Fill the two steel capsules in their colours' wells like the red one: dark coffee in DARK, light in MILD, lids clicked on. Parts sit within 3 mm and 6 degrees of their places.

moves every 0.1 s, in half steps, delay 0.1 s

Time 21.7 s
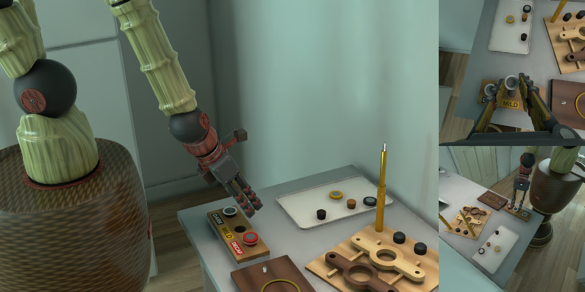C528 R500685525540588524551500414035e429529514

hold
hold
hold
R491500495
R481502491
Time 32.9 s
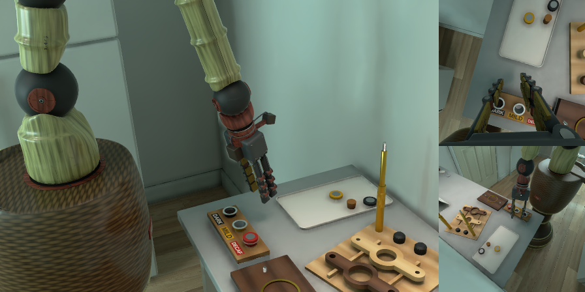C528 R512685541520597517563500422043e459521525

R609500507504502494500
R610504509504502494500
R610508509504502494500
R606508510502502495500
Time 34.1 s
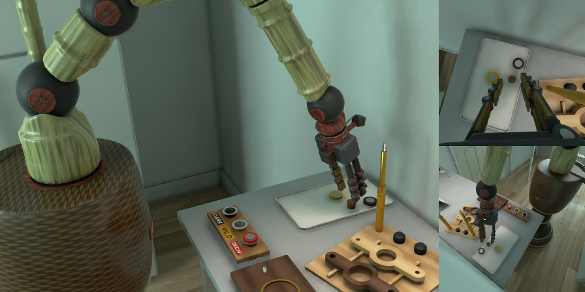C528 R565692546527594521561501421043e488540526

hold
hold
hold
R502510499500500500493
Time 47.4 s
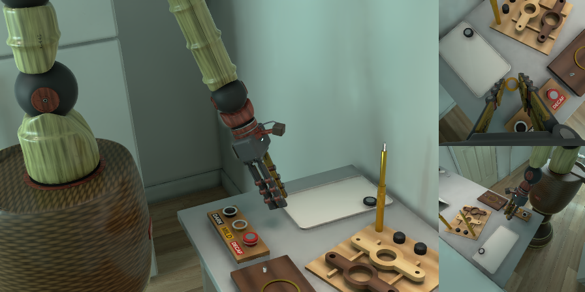C528 R517686530537592486462501407033e449527530

R444506458501508502500
R459506469500506500500
R471504477498504501500
R484500487
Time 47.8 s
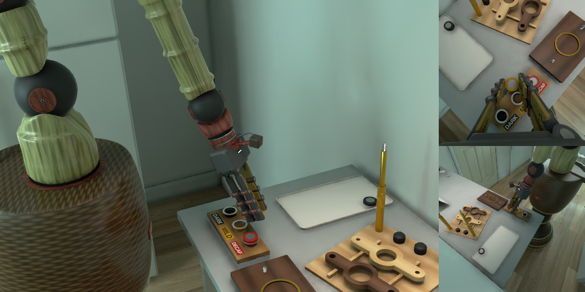C528 R505687521536592484458501409033e439528525

hold
hold
hold
hold
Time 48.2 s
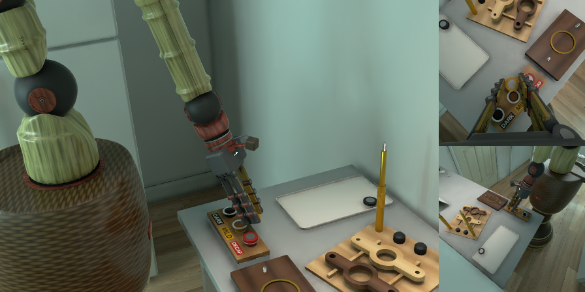C528 R503688520535592483457500410033e438528525

R486498503
R473500509
R463504511
R466506512
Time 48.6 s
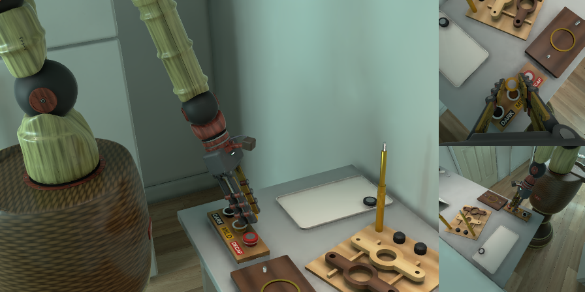C528 R500688521535592483457500410033e436528526

R475510508
R484510504
R492508501
R497506499
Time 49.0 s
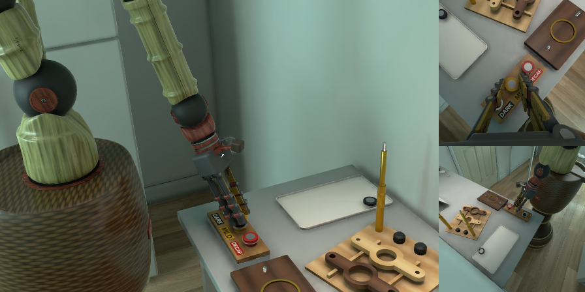C528 R495690523535592483457500410033e433530526

R498504496
R497504497
hold
hold
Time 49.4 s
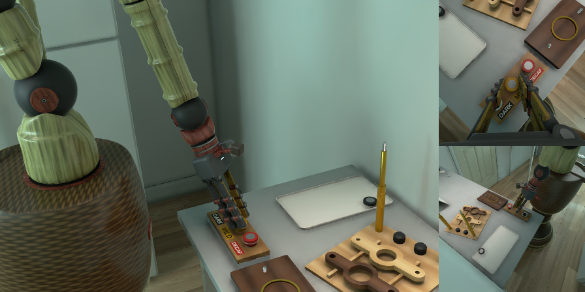C528 R495692523535592483457500410033e433532526

hold
hold
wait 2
R500496500
hold
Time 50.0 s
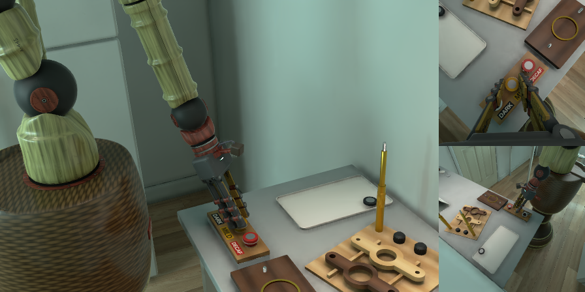C528 R495692523535592483457500410033e433532526

R499498498
hold
hold
hold
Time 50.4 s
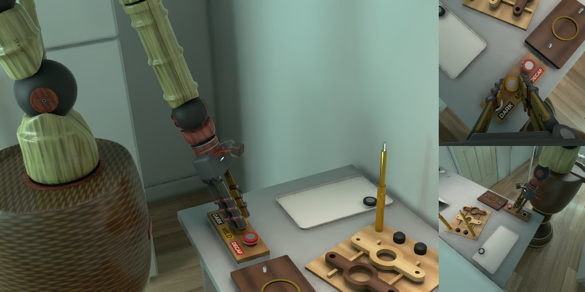C528 R495692523535592483457500410033e433532526

hold
R497502499
R497508499
R495512498
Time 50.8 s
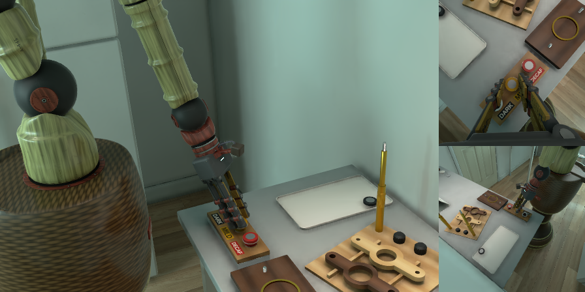C528 R495693524535592483457500410033e433532527

R493516499
R492518497
R492518497
hold
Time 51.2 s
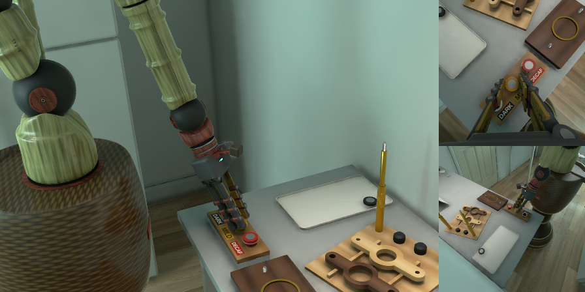C528 R495693523536592483457500410033e433533527

R491520499
hold
R492518497
hold
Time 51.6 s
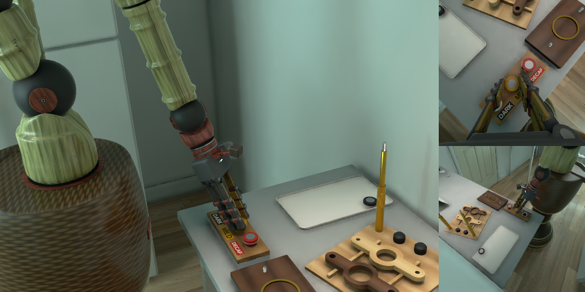C528 R494694524536592482457500410034e433533527

hold
R497500497500500500500
R498502496501500502500
hold
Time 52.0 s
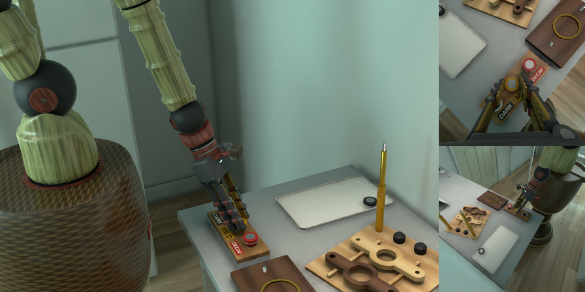C528 R495694524536592483457501410034e432534526

R499498498500502500512
R499498498
hold
hold
